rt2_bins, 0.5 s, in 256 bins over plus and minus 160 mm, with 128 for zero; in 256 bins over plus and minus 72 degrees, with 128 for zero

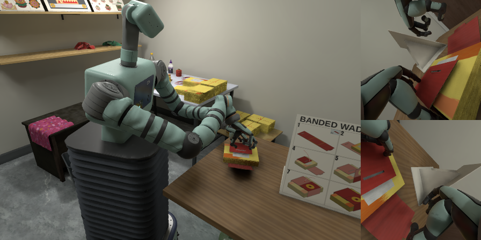R 531 14 98, 2 -47 -88, 100 4 0, 29, tips 12 11 91, 13 68 91, 5 36 60. L 529 159 30, 41 -18 -90, -82 36 -44, 48, tips 13 2 104, 13 -81 104, 5 -37 62. Base. Camera 493 -823 602, -24 87 -42, 96 27 1

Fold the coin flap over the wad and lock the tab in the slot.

0 128 119 130 137 132 151 164 128 128 128 128 128 128 128 128 129 128 128 128 128 128 128 93 128 128 128 127 128 129 128 128 128 128 128 128
